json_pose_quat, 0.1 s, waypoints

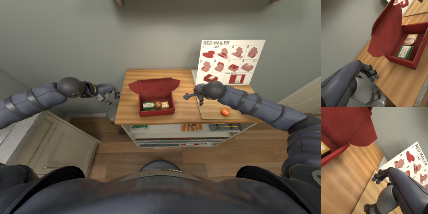R 506 -229 989, 3 -24 -97, 99 10 0, 62, tips 15 8 125, 24 85 126, 6 85 125, -10 40 66, -22 39 60. L 471 255 1022, 0 0 -100, -91 42 0, 26, tips 15 -26 125, 24 -67 125, 6 -68 125, -10 -40 66, -22 -39 60. Base. Head 0 57. Camera 120 0 1496, 54 0 -84, 0 -100 0
{"right": {"position": [0.506, -0.229, 0.989], "rotation": [0.090, 0.664, 0.738, -0.080], "gripper": 0.062, "thumb": [0.015, 0.008, 0.125], "index": [0.024, 0.085, 0.126], "middle": [0.006, 0.085, 0.125], "ring": [-0.010, 0.040, 0.066], "little": [-0.022, 0.039, 0.060]}, "left": {"position": [0.471, 0.255, 1.022], "rotation": [0.000, -0.540, 0.841, -0.001], "gripper": 0.026, "thumb": [0.015, -0.026, 0.125], "index": [0.024, -0.067, 0.125], "middle": [0.006, -0.068, 0.125], "ring": [-0.010, -0.040, 0.066], "little": [-0.022, -0.039, 0.060]}, "base": [0.000, 0.000, 0.000], "head": [-0.002, 0.998]}

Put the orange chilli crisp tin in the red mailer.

{"right": {"position": [0.495, -0.281, 0.986], "rotation": [0.090, 0.665, 0.737, -0.080], "gripper": 0.063, "thumb": [0.014, 0.008, 0.125], "little": [-0.021, 0.039, 0.060]}, "left": {"position": [0.470, 0.255, 1.022], "gripper": 0.027, "middle": [0.006, -0.067, 0.126], "little": [-0.021, -0.040, 0.060]}}
